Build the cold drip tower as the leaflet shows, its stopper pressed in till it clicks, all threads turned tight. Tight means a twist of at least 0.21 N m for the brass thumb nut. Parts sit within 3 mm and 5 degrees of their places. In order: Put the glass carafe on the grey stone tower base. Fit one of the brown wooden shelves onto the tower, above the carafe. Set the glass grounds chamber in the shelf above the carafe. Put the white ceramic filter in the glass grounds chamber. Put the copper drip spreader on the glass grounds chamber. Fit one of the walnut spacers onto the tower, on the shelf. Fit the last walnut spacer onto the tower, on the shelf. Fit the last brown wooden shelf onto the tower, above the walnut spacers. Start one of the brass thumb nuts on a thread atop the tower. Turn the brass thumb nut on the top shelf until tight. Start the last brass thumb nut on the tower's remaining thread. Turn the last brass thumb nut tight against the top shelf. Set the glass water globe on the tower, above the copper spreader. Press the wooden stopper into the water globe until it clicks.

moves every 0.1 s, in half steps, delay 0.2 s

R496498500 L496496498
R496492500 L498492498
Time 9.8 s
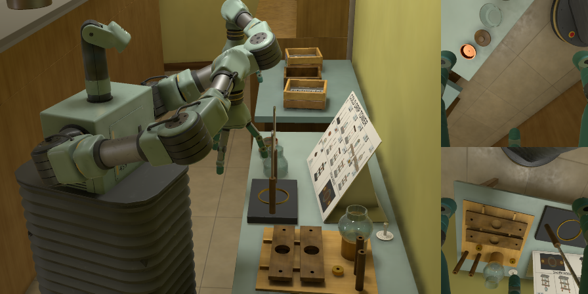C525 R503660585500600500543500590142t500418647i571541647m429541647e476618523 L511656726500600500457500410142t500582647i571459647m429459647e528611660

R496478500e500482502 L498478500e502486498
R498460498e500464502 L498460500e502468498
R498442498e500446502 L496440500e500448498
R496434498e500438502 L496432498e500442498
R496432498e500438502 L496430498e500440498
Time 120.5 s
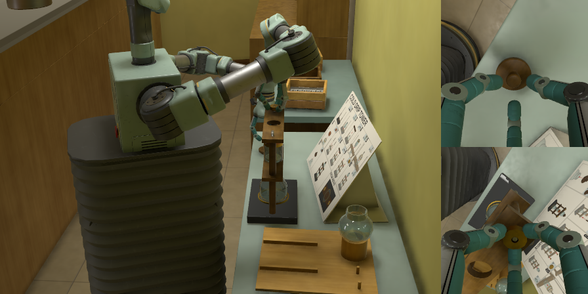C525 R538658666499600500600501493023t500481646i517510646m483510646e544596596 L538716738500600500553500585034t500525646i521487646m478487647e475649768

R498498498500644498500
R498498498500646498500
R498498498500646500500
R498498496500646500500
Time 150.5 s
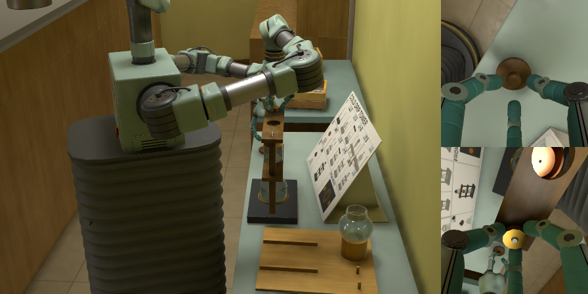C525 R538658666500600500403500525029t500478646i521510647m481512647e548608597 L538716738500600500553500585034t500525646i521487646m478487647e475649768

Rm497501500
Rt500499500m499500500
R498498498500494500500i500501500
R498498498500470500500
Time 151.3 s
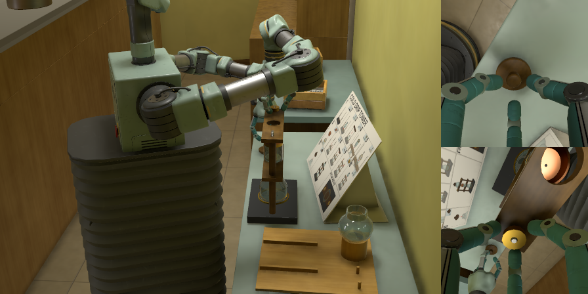C525 R538658666500600499400500505038t500473646i524513647m477514646e548607597 L538716738500600500553500585034t500525646i521487646m478487647e475649768

hold
hold
hold
Rt500503500i496498500m503498500
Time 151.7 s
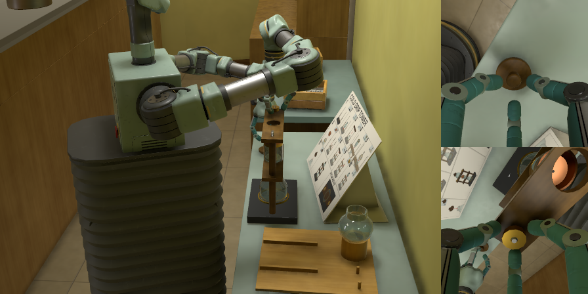C525 R538658666500600499400500498038t500473646i524513647m477514646e548607597 L538716738500600500553500585034t500525646i521487646m478487647e475649768

Rt500504500i495497500m504497500
Rt500504500
Rt500504500i495497499m504497500
Rt500504500i495497499m504498500
Rt500504500i495497500m504498500
Rt500499500i499500500m501500500
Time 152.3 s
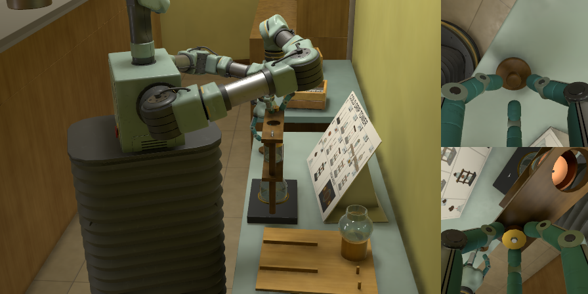C525 R538658666500600499400500498028t500477646i519511647m480511646e548607597 L538716738500600500553500585034t500525646i521487646m478487647e475649768

Rt500508496i489494494m511494494
Rt500516492i479488487m521488488
Rt500522489i472484481m527484482
R500496496500504498500t500518491i477486485m523486485
R500496496500534498500t500514494i482489489m517489490
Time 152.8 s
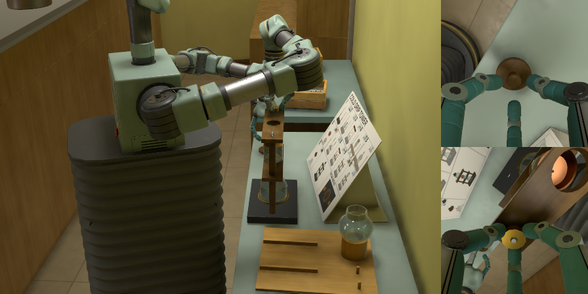C525 R538658666500600499400500498023t500480646i517510646m483510646e548607597 L538716738500600500553500585034t500525646i521487646m478487647e475649768

R500496496500562500500
R500496496502562500500t500516492i479487487m520486487
Rt500518491i476487485m521484486
Rt500520489i473487482m523481483
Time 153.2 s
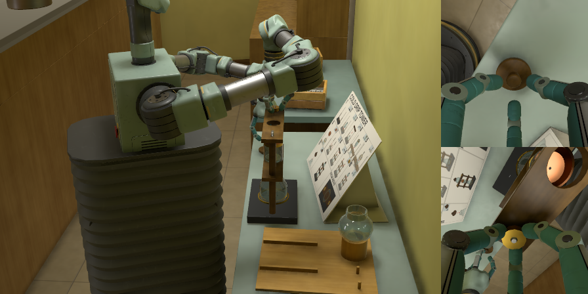C525 R538658666500600499401500516022t500480646i517508646m485512646e548608597 L538716738500600500553500585034t500525646i521487646m478487647e475649768

R498496496500508500500i472487482m522481483
hold
Rm521480484
R498496496500506500500
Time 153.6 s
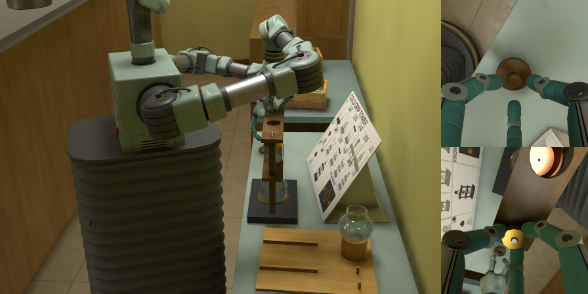C525 R538659666500600500404500528022t500481645i517508646m486512646e548609597 L538716738500600500553500585034t500525646i521487646m478487647e475649768

R498496496500528500500
R498496496500550500500
R498496496500550500500i472488482m520479484
hold
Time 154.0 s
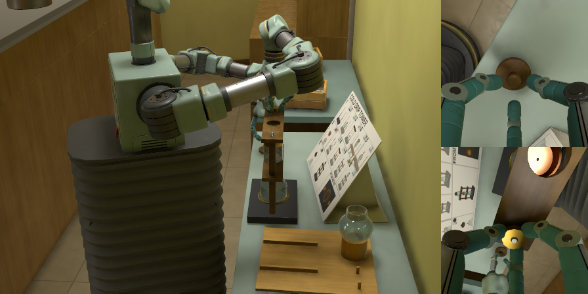C525 R538659666500600500405500531022t500481645i517508646m486512646e548609597 L538716738500600500553500585034t500525646i521487646m478487647e475649768

hold
hold
Ri471489482m520478484
hold
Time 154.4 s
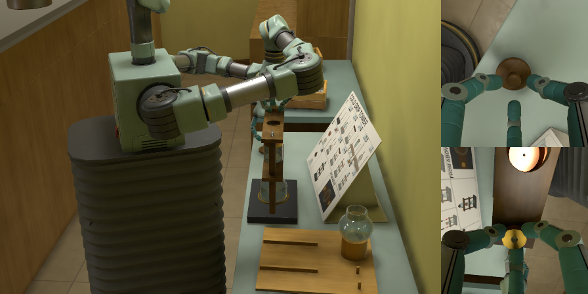C525 R538659666500600499413500550022t500481645i517508646m485512646e548610598 L538716738500600500553500585034t500525646i521487646m478487647e475649768

R498496494500504500500
R498496496500520500500m519477483
R498496496500536500500
R498496496500534500500
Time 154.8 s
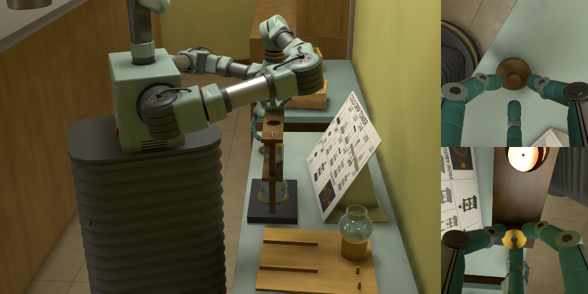C525 R538659666500600499414500551022t500481645i517508646m485511646e548610598 L538716738500600500553500585034t500525646i521487646m478487647e475649768

R498496496500524500500
hold
hold
hold
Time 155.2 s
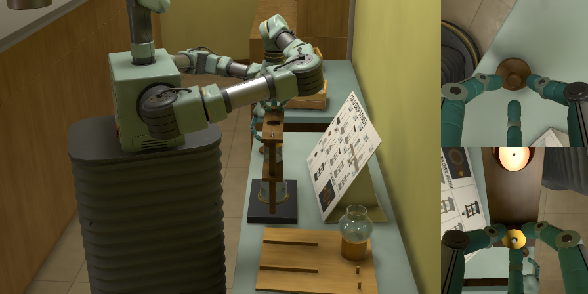C525 R538659666500600499422500563022t500481645i517508646m485511646e549611598 L538716738500600500553500585034t500525646i521487646m478487647e475649768

Ri471490482m519476483
R498496496500504500500
R498496496500520500500
R498496496500536500500
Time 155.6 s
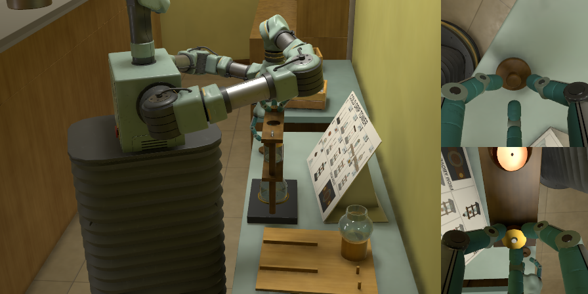C525 R538659666500600499423500564022t500481645i517508646m485511646e549611598 L538716738500600500553500585034t500525646i521487646m478487647e475649768

R498496496500536500500
hold
hold
hold
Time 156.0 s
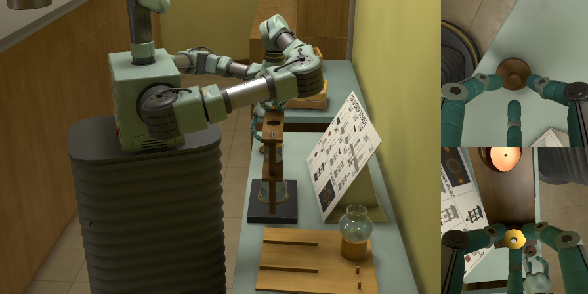C525 R538659666500600499433500574022t500480646i515509646m484510646e549612598 L538716738500600500553500585034t500525646i521487646m478487647e475649768

Ri473488483m519476483
hold
Rt501516493i479491488m518484488
Rt500506498i492497497m505493497
Rt500499500i500501500m499500500
Rt500498500i501501500m498501500
Rt500497500i502502500m497501500
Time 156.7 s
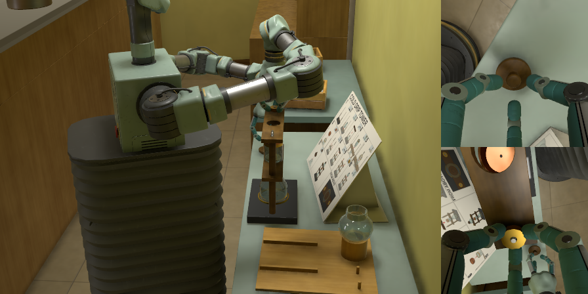C525 R538658666500600499435500576022t500480646i516509646m484511646e549612598 L538716738500600500553500585034t500525646i521487646m478487647e475649768

Rt500496499i503502499m497501499
Rt500493500i508505500m492502500
Rt500495500i507504500
hold
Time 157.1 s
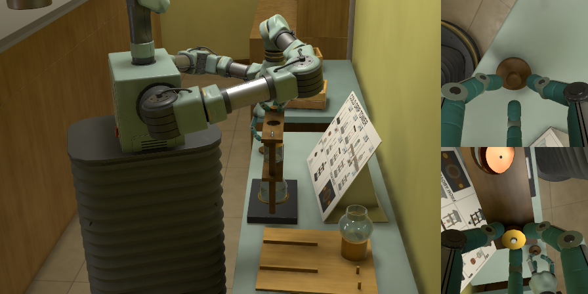C525 R538658666500600499436500576029t500476646i518511646m481513646e549612598 L538716738500600500553500585034t500525646i521487646m478487647e475649768

Rm498501500
R498494496t500499500
R498480496
R498464496
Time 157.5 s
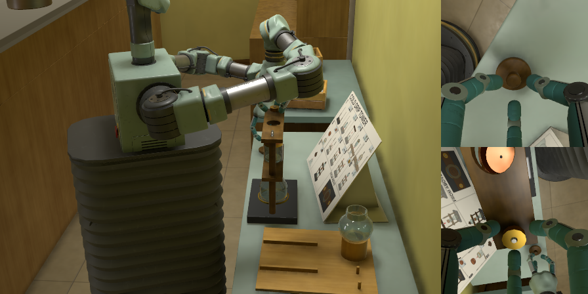C525 R538658666500600499436500577042t500471646i525515646m474515646e549612598 L538716738500600500553500585034t500525646i521487646m478487647e475649768

R500450496500498500500
R500446492500492500500
R508450480500478500500
R516462468500466500500
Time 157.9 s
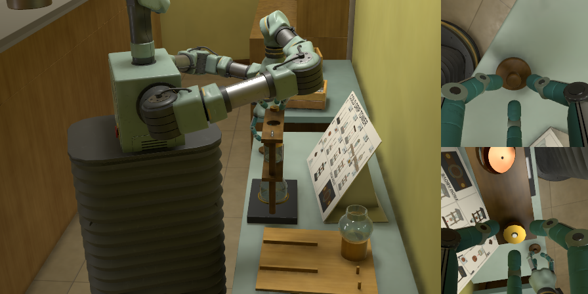C525 R538655666500600499435500576043t500471646i525515646m474515646e548609598 L538716738500600500553500585034t500525646i521487646m478487647e475649768

R529478448500456500500e503486452
R539496433500450500500
R545510421500448500500
R549522417500448500500
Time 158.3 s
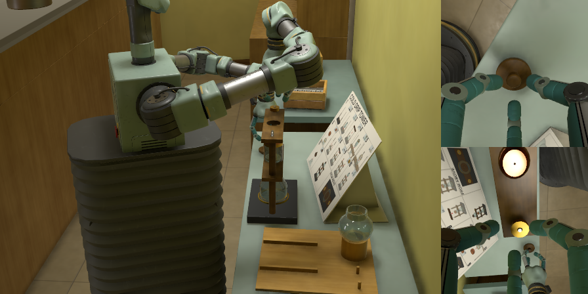C525 R540648662500600499425500566043t500471646i525515646m474515646e547604594 L538716738500600500553500585034t500525646i521487646m478487647e475649768

R549530415500448500500
R549536413500446500500
R549538413500446500500
R551538413500446500500
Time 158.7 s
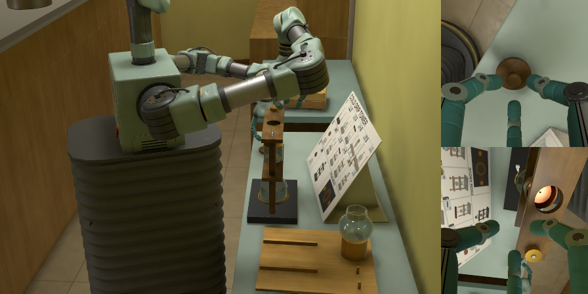C525 R548651650500600499410500543043t500471646i525515646m474515646e548605582 L538716738500600500553500585034t500525646i521487646m478487647e475649768

R551536413500448500500
R551536413500448500500
R549538413500448500500
R549538413500446500500
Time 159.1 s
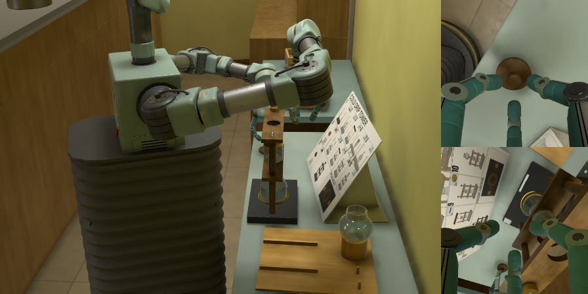C525 R556657637500600499401500516043t500471646i525515646m474515646e548607568 L538716738500600500553500585034t500525646i521487646m478487647e475649768

R549538415500446500500
R549538413500446500500
R551538415500446498500
R551538413500446498500
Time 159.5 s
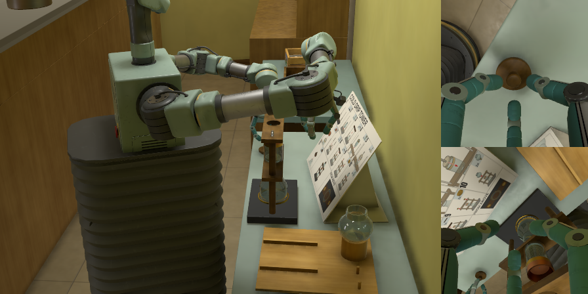C525 R565663624500600499401500487043t500471646i525515646m474515646e546610557 L538716738500600500553500585034t500525646i521487646m478487647e475649768

R549538415500446500500
R549540415500448500500
R547546419500448500500
R543556425500448500500
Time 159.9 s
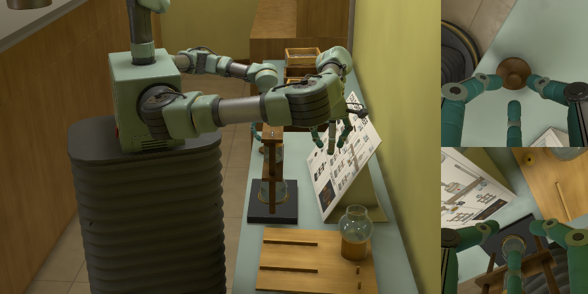C525 R573670611500600499409500460043t500471646i525515646m474515646e543612547 L538716738500600500553500585034t500525646i521487646m478487647e475649768

R537568435500446498500
R531580444500446498500
R525590454500446500500
R521594464500446500500
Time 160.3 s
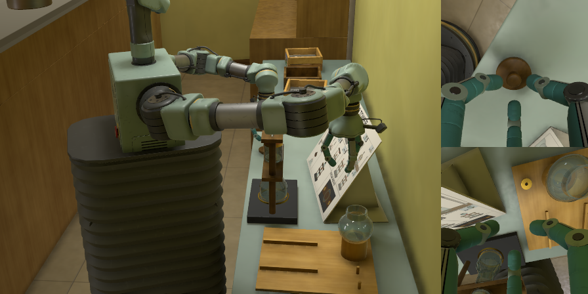C525 R580678599500600500423500436043t500471646i525515646m474515646e541616541 L538716738500600500553500585034t500525646i521487646m478487647e475649768

R514598472500446500500
R510600478500448500500
R508602482500448500500
R504602486500448498500
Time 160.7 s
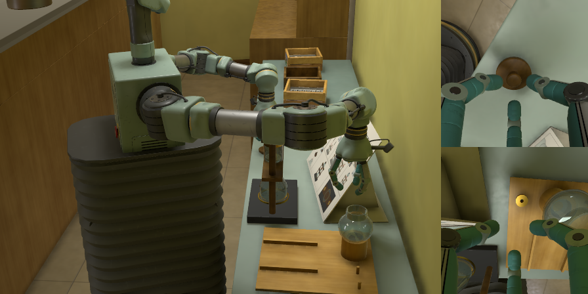C525 R584693593500600499445499416043t500471646i525515646m474515646e541623539 L538716738500600500553500585034t500525646i521487646m478487647e475649768

R502596490500446498500
R500586494500448498500
R500568496500454500500
R498552498500464500500
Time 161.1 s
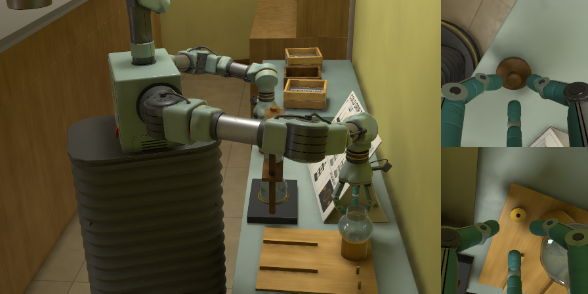C525 R585709591500600499471499404043t500471646i525515646m474515646e541631539 L538716738500600500553500585034t500525646i521487646m478487647e475649768

R498530500
R498514500502488500500
hold
hold
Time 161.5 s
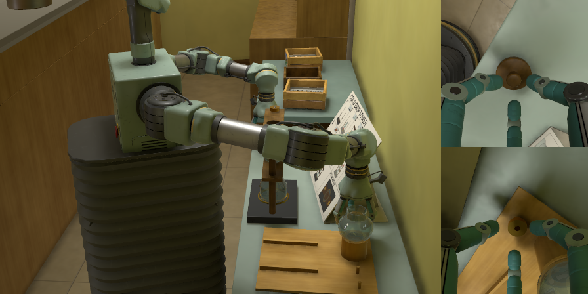C525 R586718591500600499492499400043t500471646i525515646m474515646e542635541 L538716738500600500553500585034t500525646i521487646m478487647e475649768

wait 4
R498498500
hold
R498498502
hold
hold
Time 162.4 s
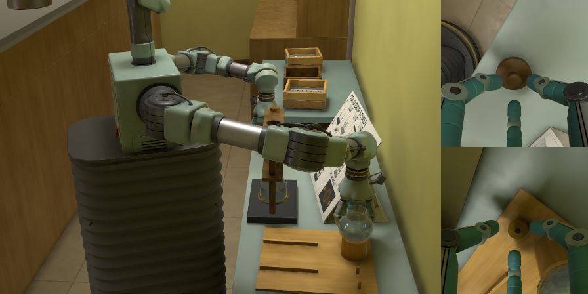C525 R586719591500600500494500400043t500471646i525515646m474515646e541636540 L538716738500600500553500585034t500525646i521487646m478487647e475649768

hold
hold
R496510498
R496524498
R496536498
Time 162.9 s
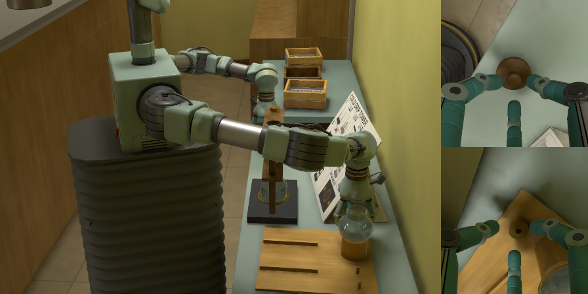C525 R586719591500600500494500400043t500471646i525515646m474515646e542636541 L538716738500600500553500585034t500525646i521487646m478487647e475649768

R498538498
R498528500
R498516500
hold
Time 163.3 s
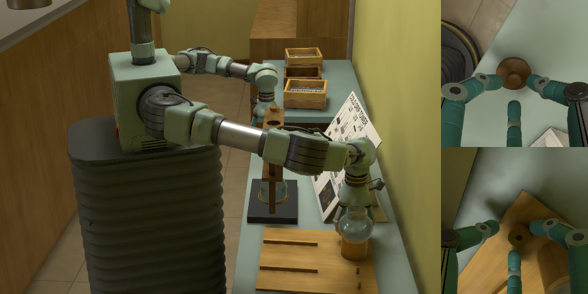C525 R585725591500600500494500400043t500471646i525515646m474515646e542639541 L538716738500600500553500585034t500525646i521487646m478487647e475649768

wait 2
Rt500503500i497498500m503498500
Rm504498500
Rt500503500i497498500
Rt500503500i497498500m504498500
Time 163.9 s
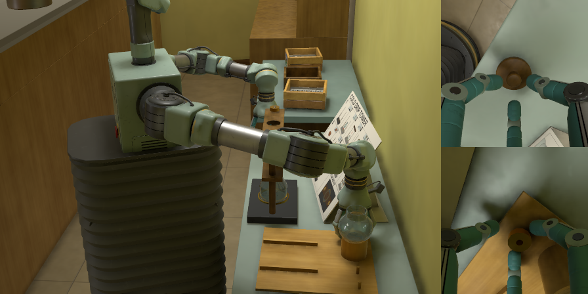C525 R585726591500600500494500400042t500471646i525515646m475515646e542640542 L538716738500600500553500585034t500525646i521487646m478487647e475649768

Rt500503500i497498500m504498500
Rt500503500i497498500m504498500
Rt500503500i496498500m504498500
Rt500503501i501500500m499500500
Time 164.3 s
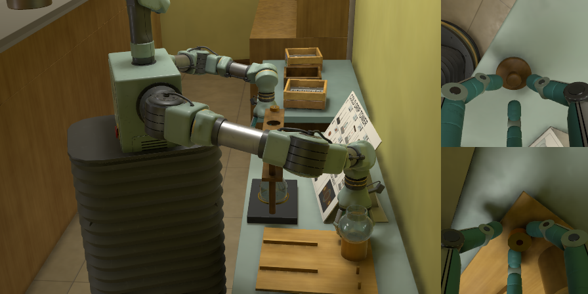C525 R585726591500600500494500400033t500475646i521512646m479512646e542640542 L538716738500600500553500585034t500525646i521487646m478487647e475649768

Rt500503501i501501500
Rt500504501
Rt500505500
Rt500506500
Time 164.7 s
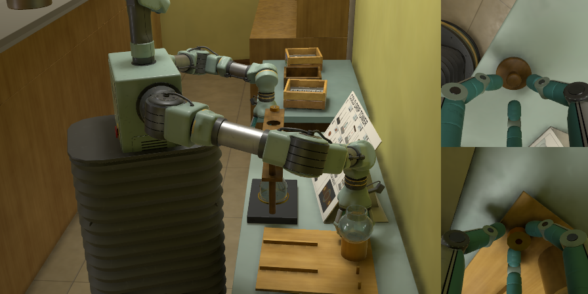C525 R585726591500600500494500400030t500479647i521512647m479511647e542640542 L538716738500600500553500585034t500525646i521487646m478487647e475649768

Rt500506500
Rt500505500
hold
Rt500504497i493496497m507497497
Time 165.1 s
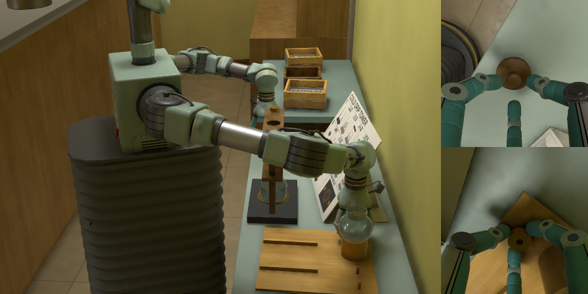C525 R585726591500600500494500400026t500486647i522513647m479512647e542640542 L538716738500600500553500585034t500525646i521487646m478487647e475649768

Rt500508495i487492494m513493494
Rt500512493i482490491m518490491
Rt500511494i483491492m516491492
Rm515492493
